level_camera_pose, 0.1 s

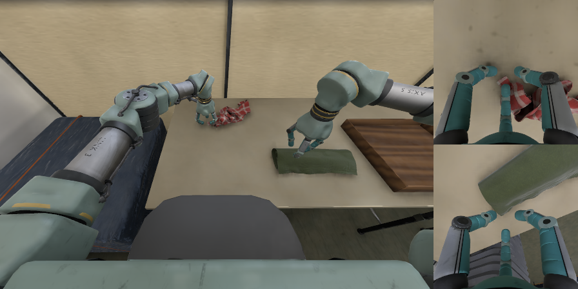R 287 402 316, 1 100 0, 50 0 -87, 38, tips 0 -27 147, 23 14 147, -23 13 147. L -53 508 593, 0 97 23, 0 -23 97, 35, tips 0 26 146, 22 -13 147, -22 -13 147. Base. Head 0 50. Camera 528, 0 77 64, 100 0 0
R572601329501600500550500413038t500500500i500500500m500500500 L487627398500597523500477597035t500500500i500500500m500500500 B500500500 E500500

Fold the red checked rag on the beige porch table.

L487628398500597523500477597027t500496500i496503500m504502500
